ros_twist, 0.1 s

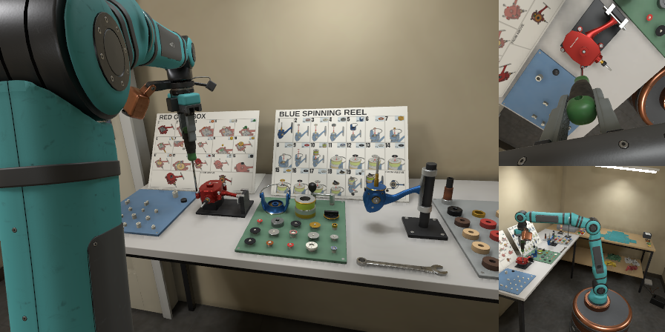R 731 224 238, 1 1 -100, -56 -83 -1, 31. Base. Camera -18 -216 430, 89 31 -33, 31 -95 -7

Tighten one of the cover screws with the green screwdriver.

twist: {linear: {x: 0.002, y: -0.002, z: -0.011}, angular: {x: 0.00, y: -0.01, z: -0.74}}
gripper: {position: 0.000}
cmd_vel: {linear: {x: 0.000, y: 0.000}, angular: {z: 0.00}}
